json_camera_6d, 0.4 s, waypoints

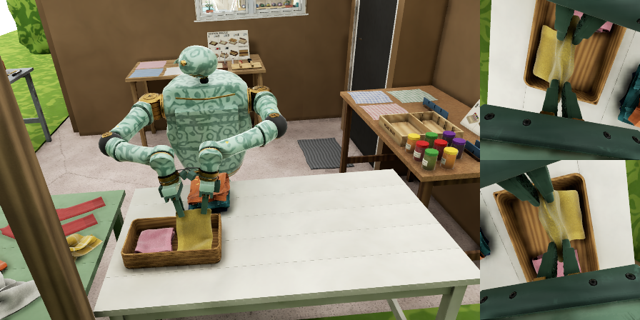R -206 184 1292, 25 91 34, 1 35 -94, 10. L -127 175 1297, -14 93 34, -5 -34 94, 8. Base. Camera 1736, -5 -88 -48
{"right": {"position": [-0.206, 0.184, 1.292], "rotation": [0.968, -0.238, -0.081, 0.008, 0.351, -0.936], "gripper": 0.010}, "left": {"position": [-0.127, 0.175, 1.297], "rotation": [-0.989, -0.111, -0.094, -0.051, -0.345, 0.937], "gripper": 0.008}, "base": [0.000, 0.000, 0.000]}

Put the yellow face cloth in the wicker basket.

{"right": {"position": [-0.205, 0.187, 1.388], "rotation": [0.967, -0.223, -0.123, -0.009, 0.453, -0.892], "gripper": 0.006}, "left": {"position": [-0.125, 0.180, 1.392], "rotation": [-0.990, -0.120, -0.076, -0.014, -0.450, 0.893], "gripper": 0.005}, "base": [0.000, 0.000, 0.000]}
